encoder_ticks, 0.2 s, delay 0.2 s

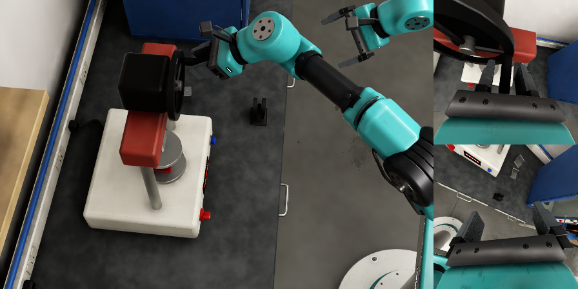R joints -8 -6 114 149 -31 -31, 488 -220 346, 72 8 -69, 56 -66 51, 94. L joints -36 42 74 -73 50 -102, 773 -66 372, 82 12 -56, 14 -99 -1, 40. Camera 512 673 1381, 15 -47 -87, -97 -26 -2
1960,1977,3342,3746,1700,1700,94,1639,2529,2888,1216,2612,884,40

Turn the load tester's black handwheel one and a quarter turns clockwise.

1960,1976,3342,3746,1700,1700,94,1606,2474,2974,1200,2634,934,66
